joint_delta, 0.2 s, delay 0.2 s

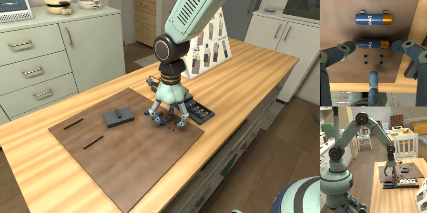R joints 0 32 109 -1 34 117, 432 -5 37, -7 -1 -100, -44 -90 4, 67, tips 0 -41 147, 36 21 146, -36 21 147. Torso joints 262. Base. Camera 144 361 467, 52 -57 -63, -71 -70 4

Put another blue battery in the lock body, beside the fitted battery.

R501517499500484500499i500500500m500500500 B500500500
